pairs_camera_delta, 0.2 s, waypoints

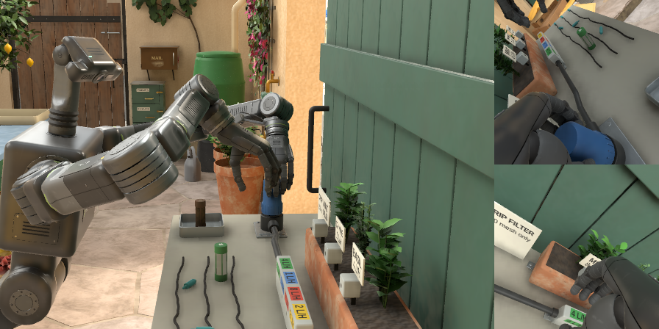R 17 42 1307, 7 97 22, 99 -5 -11, 39, tips 15 20 125, 21 74 126, 4 74 125, -12 75 122, -27 77 109. L 64 63 1613, 1 97 24, 3 -24 97, 40, tips 17 -20 124, 22 -74 125, 4 -75 126, -13 -67 121, -27 -69 109. Base. Camera 548, 0 -97 -23

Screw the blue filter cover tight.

R: position x=+0 y=+0 z=+0 rotation rx=+0.1 ry=+0.0 rz=+0.0 grip=+1 index index_x=+0 index_y=+0 index_z=+0 middle middle_x=+0 middle_y=+0 middle_z=+0 ring ring_x=+0 ring_y=+0 ring_z=+0 little little_x=+0 little_y=+0 little_z=+0 | L: position x=+1 y=-1 z=+0 rotation rx=-0.6 ry=+14.0 rz=+3.9 grip=-13 thumb thumb_x=+0 thumb_y=-1 thumb_z=+0 index index_x=+0 index_y=+1 index_z=+0 middle middle_x=+0 middle_y=+0 middle_z=+0 ring ring_x=+0 ring_y=+0 ring_z=+0 little little_x=+0 little_y=-1 little_z=+0 | base forward=+0 left=+0 turn_left=+0.0
